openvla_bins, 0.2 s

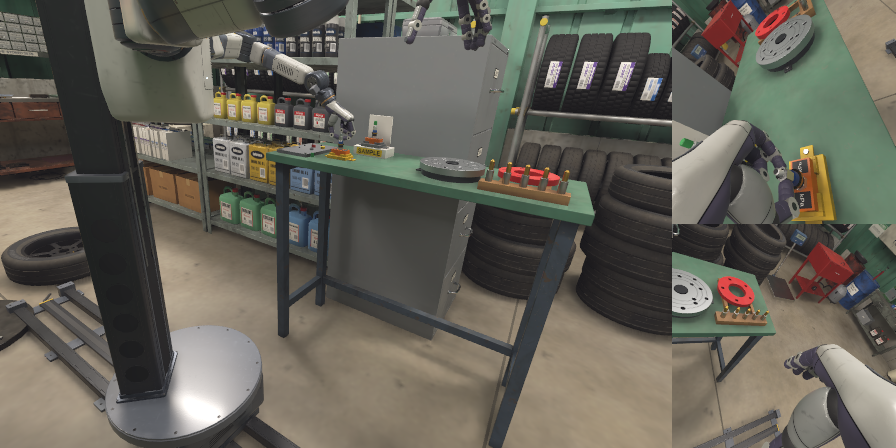R 185 -324 596, -5 93 38, 97 -4 22, 96, tips 15 -12 123, 21 106 124, 4 106 125, -13 107 122, -28 104 102. L 19 -304 1245, -6 93 37, -98 -13 16, 3, tips 18 -34 106, 18 -58 108, 7 -45 63, -10 -43 56, -22 -41 51. Base. Camera 1129, 5 -93 -38

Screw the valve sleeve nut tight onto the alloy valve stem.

128 128 128 128 128 128 255 128 128 128 128 128 128 128 128 128 128 128 128 128 128 128 129 128 128 125 172 144 0 128 128 128 128 128 128 128 128 128 128 128 128 128 128 128 128 128 128
